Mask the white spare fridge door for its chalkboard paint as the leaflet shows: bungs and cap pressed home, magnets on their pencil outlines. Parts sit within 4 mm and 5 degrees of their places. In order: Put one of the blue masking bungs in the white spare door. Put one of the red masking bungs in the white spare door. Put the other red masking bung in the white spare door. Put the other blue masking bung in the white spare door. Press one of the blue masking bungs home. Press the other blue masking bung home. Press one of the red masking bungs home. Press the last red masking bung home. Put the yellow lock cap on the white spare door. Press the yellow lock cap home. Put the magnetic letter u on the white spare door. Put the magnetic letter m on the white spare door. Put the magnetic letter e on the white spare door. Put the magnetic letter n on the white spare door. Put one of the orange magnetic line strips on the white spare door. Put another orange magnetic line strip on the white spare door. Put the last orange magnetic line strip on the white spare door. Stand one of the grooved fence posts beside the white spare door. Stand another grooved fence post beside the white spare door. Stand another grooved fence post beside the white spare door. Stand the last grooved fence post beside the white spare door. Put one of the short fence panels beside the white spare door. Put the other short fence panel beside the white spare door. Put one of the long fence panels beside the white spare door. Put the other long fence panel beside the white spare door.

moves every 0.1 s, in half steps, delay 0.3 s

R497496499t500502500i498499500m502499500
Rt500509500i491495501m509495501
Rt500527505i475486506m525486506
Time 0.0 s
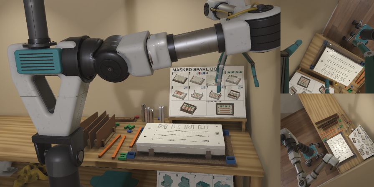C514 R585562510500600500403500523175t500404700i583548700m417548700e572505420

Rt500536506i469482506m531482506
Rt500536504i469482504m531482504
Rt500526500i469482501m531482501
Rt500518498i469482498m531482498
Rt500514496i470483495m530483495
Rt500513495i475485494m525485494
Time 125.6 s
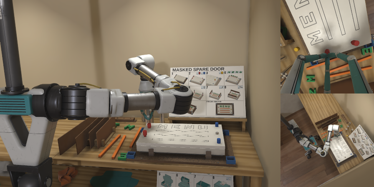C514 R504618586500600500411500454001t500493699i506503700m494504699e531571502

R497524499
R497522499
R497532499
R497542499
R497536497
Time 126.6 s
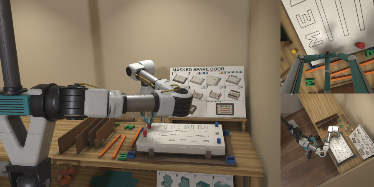C514 R504625586501600502411502454001t500494699i506504698m494504698e531573500

R496472491
R491468473
R486474456
R481480432
R475484413
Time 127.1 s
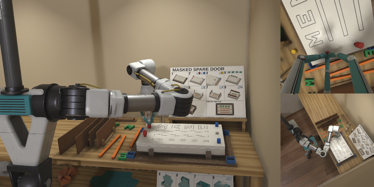C514 R504622585500600500411500454001t500493699i506503700m494504699e532572500

R475484402
R475486402
R478488420
R484490440
R489494463
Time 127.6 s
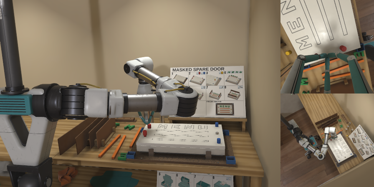C514 R500619569501600501411501454001t500493699i506503700m494504699e535568485

hold
hold
hold
hold
R495512498
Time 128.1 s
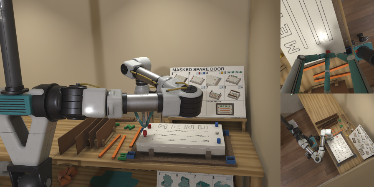C514 R498617559500600500411501454001t500493699i506503700m494504699e536566478

R494526496
R496530495
R497524499
R498516501
R499512503
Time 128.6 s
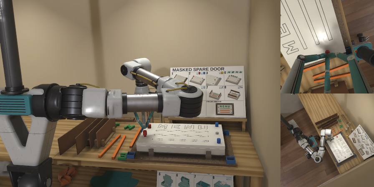C514 R498620559500600500411500454001t500493699i506503700m494504699e536567478

R498518501
R498524501
R497532497
R497540497
R498534496
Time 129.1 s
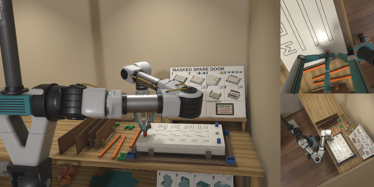C514 R498623559500600500411500454001t500493699i506503699m494504699e536567478

R497534497
hold
hold
R498510496
R499484498497502503500t500501500i500500501m500500501
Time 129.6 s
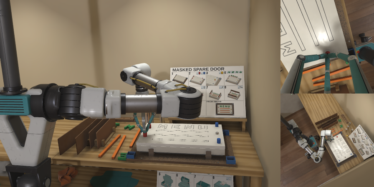C514 R498625559501600501411502454001t500494698i506504698m494504698e536567477

R502460506496506502500t500499500i501501500m499501500e501488508
R505440517498514501500t500497500i502501500m498501500
R511442537500526500500t500491500i508504500m492504500
R520464559500540500500t500486501i512506501m488506501
R530490585500558500500
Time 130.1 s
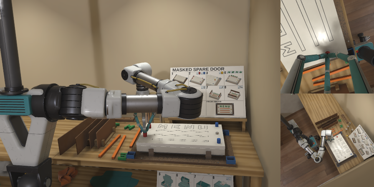C514 R499623560500600500411500455002t500494699i506504699m494504699e536567478

R538508603500570500500
R545518615499580498500t500498500i502501500m498501500
R547522621501584497500
R548522623501584497500e470518595
R548524623501584497500e464512597
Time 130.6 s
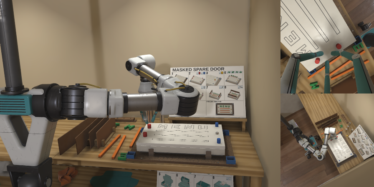C514 R504617574499600499401499486029t500479700i518510700m482510700e534569491

R550522622501584497500
R549524620501584497500
R546532611501578497500
R538542599503568497500
R529560575503552497500
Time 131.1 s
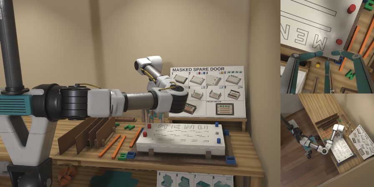C514 R516623603499600499415500553031t500478700i519511700m481511700e524573518

R521572552503536497500
R511572528501522497500
R505560511
R499536503
hold
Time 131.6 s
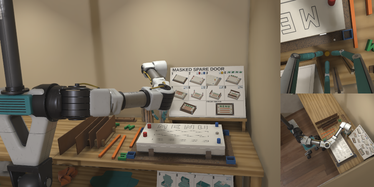C514 R523633621499600499444500583031t500478700i519511700m481511700e516576531

hold
R499498498502500499500
hold
R497500499
R495510498
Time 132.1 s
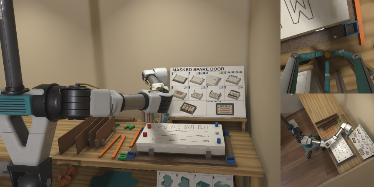C514 R524641623500600499448501585031t500478700i519511700m481511700e514579532

R495522498502500499500
R497528497
R498528496
R497518497
hold
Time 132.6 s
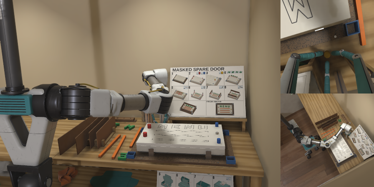C514 R524644623500600500448500585031t500478700i519511700m481511700e515581531

hold
hold
Rt500503500i497499500m503499500
Rt500509500i492496500m508496500
Rt500502499i497498499m503498499
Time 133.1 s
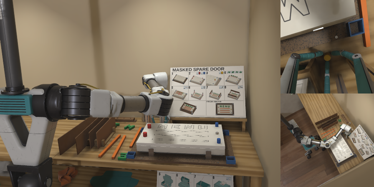C514 R524647623500600500448500585031t500478700i519511700m481511700e515582530

Rt500509497i488493496m511493496
Rt500515494i480489491m520488491
Rt500521493i475486489m526486489
Rt500519493
hold
Rt500517494i475486489
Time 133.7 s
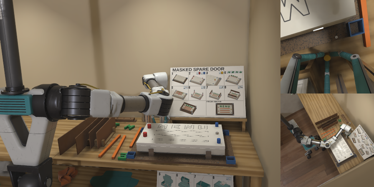C514 R524648623500600500448500585018t500485698i513507699m486507699e515582530

Rm524485489
hold
hold
R497492499
R497474499e500484504
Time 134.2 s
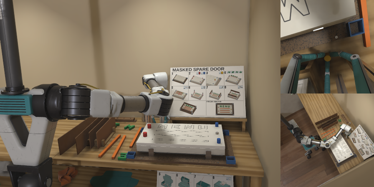C514 R524647623500600500448500585017t500486698i513508698m487508698e515582530

R497448499
R498416496m525487489
R497394497
R497378497
R497374497
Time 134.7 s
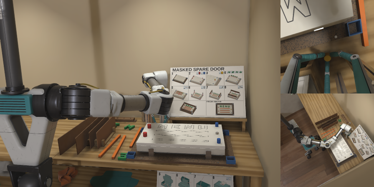C514 R524642623500600501448500585017t500486698i513508698m487507698e515578531

R501386491
R507404484e505446502
R519430473e517450482
R533452458e526464468
R550478438e535488449
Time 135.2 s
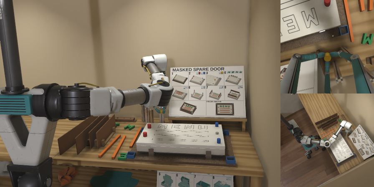C514 R524620622500600501448499585017t500486698i513508698m487508698e515570532

R563498422e543504431
R576510411
R580514405
R581514402
R580516400
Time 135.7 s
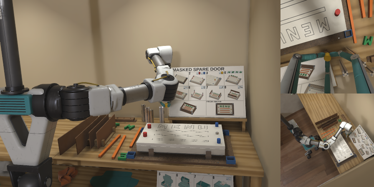C514 R533611613500600501448500585017t500486698i513508698m487508698e522564524

R582516399
R583516401
R583514401
R581514402
R581514402
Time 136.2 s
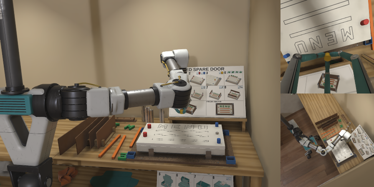C514 R551615592500600501448499585017t500486698i513508698m487508698e531566504

R581516402
R581514402
R578514405
R566512419
R551512436
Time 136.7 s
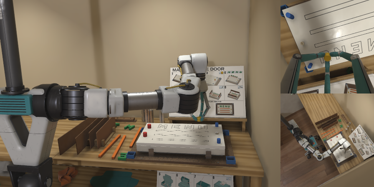C514 R571619569500600501448499585017t500486698i513508699m487508698e535565483

R533516458
R518520475
R505518487
hold
Rt500516495i474487489m526487489
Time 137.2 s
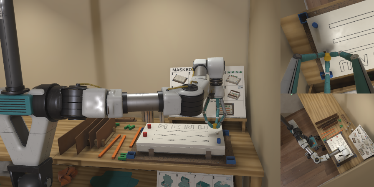C514 R584623554500600501448499585017t500486698i513508698m487508698e536564475

hold
R497496499
R497498499
R497504497
R495512498
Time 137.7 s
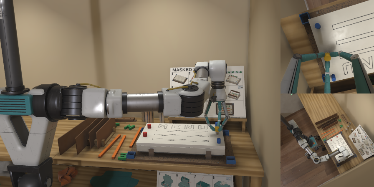C514 R585625553500600501448500585017t500486698i513508699m487508698e536564474

R496516495
R497516497
R497510499
hold
hold
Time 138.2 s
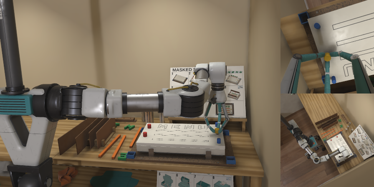C514 R585628553500600500448500585017t500486698i513508699m487508698e536565474

hold
Rt500512496i480489492m520490492
Rt500504499i493496498m507497498
Rt500499500i501500500m499500500
Rt500499500i501501500m499501500
Rt500498500i501501500m499501500
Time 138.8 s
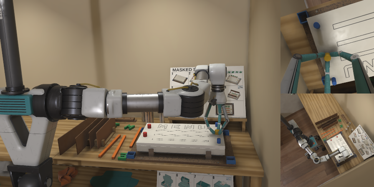C514 R585629553500600500448500585018t500486698i513508699m487508699e536565474

Rt500498500i501501500m499501500
Rt500498500i502501500m498501500
hold
Rt500498500i502501500m498501500
Rt500497501i502501500m498501500
hold
Rt500498501
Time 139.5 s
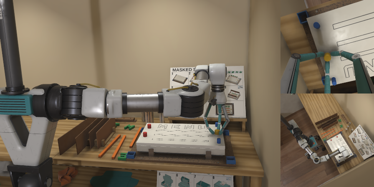C514 R585629553500600500448500585029t500480699i518511699m482511699e536565474

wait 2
Ri501500500
hold
R497494497
R497482497
R497468499
R496462500
R496464502e501490513
R496476502e500490511
Re499494509
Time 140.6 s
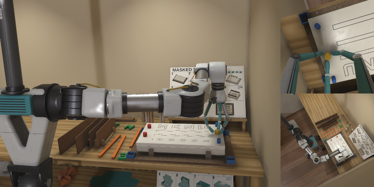C514 R585626553500600501448500585031t500479700i519511699m482511699e536565474

hold
R497496497
hold
Rt500506501i495497501m505497501
Rt500505502i495497502
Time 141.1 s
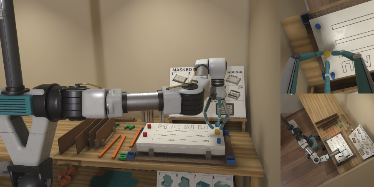C514 R585623553500600500448500585031t500479700i519511699m482511699e536563475

Rt500506501i495497502m505497502
Rt500508499i493496500m506496500
Rt500510498i491495498m507495499
Rt500507499m507496499
hold
Ri499499500m502499500
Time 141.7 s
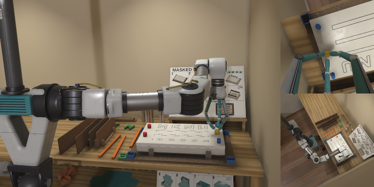C514 R585623553500600500448500585016t500486701i513507701m488508701e536563474

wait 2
R496506500
R496516500
R497524497
R498528496
R500536496
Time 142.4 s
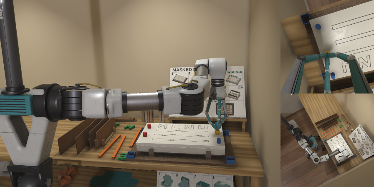C514 R585623553500600501448500585002t500493700i506503700m494504700e536563474

R501544497498500501500
R501546497
hold
hold
hold
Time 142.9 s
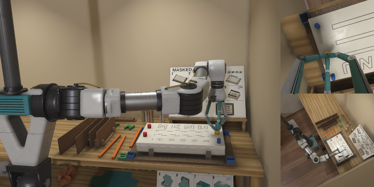C514 R585625553501600502448499585000t500494699i506504699m495504699e536563474

R501552497
R501560497
hold
hold
hold
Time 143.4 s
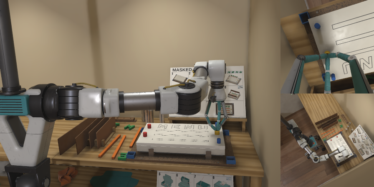C514 R585625553501600502448499585000t500495698i506504698m494505698e536564475

R501536497
R502512499
R500490500496496500500
R495470504498492496500
R486464512504478488500
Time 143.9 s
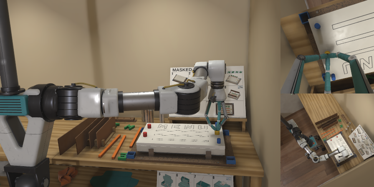C514 R585625553501600502448499585001t500495698i506505698m494505698e536564475

R473462524507464480500
R460468534507448469500
R457474543506438461500
R455478549504432457500
R456480551501432454500
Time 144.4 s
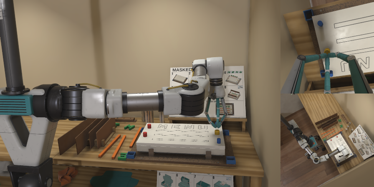C514 R585621555506600503439502579002t500493700i506504700m494504700e536563473

R456480551496432454500
R456482551493434451500
R458482550488436449500
R458484552485438448500
R458484552482440447500
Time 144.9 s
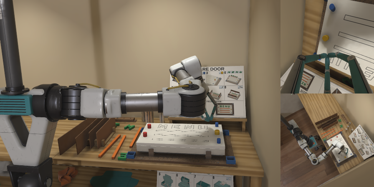C514 R577616567533593514413525541002t500493700i506503700m494504700e536562467

R458484552479442444500
R458484552475446443500
R458484552471450440500
R460486551470456443500
R464486545471460445500
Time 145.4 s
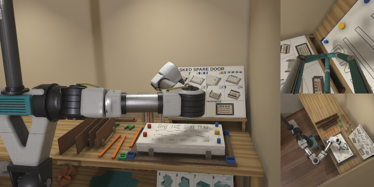C514 R571611579558577526421561495002t500493700i506503700m494504700e536565470

R471488536475470454500e498516531
R478490526482478466500
R486492514490488480500
hold
hold
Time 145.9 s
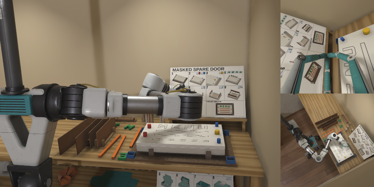C514 R564607591577554534462582457002t500493700i506503700m494504700e535571480

R497498499
hold
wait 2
Rm497501499
Rm494503502
Rm493504503
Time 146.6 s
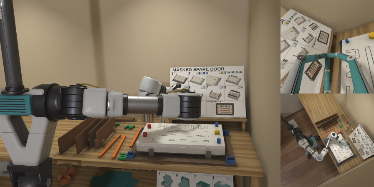C514 R563607592579550535469582453002t500493700i506503700m494504700e535571481

Rm493504502
Rm493504502
Rm493504502
Rm493504502
Rm492504502
Rm492504502
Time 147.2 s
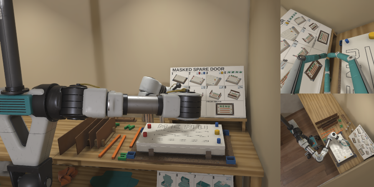C514 R563607592579550535469582453008t500493700i506503700m485509702e535571481

Rm492505501
Rm492505501
Rm492505501
Rm492505501
Rm492505501
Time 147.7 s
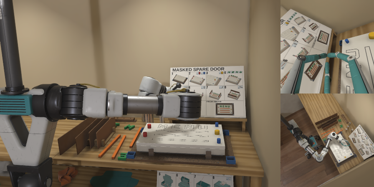C514 R563607592579550535469582453017t500493700i506503700m473515706e535571481

Rm492505500
Rm492504500
Rm492504500
Rm492505500
Rm492505500
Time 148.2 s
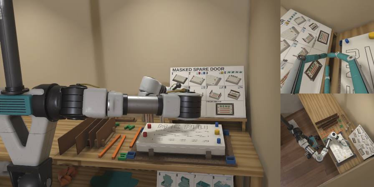C514 R563607592579550535469582453027t500493700i506503700m460523707e535571481

Rm492505499
Rm492505499
Rm492505499
Rm492504499
Rm492504499
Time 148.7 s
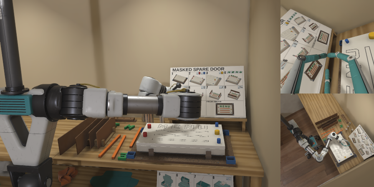C514 R563607592579550535469582453037t500493700i506503700m448530707e535571481

Rm492504499
Rm492505498
Rm492505498
Rm492505498
Rm492505498
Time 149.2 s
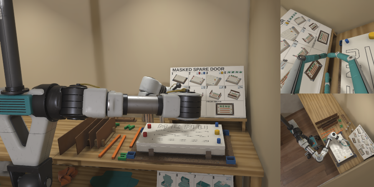C514 R563607592579550535469582453047t500493700i506503700m434538705e535571481

Rm492504498
Rm492504497
Rm494504498
hold
hold
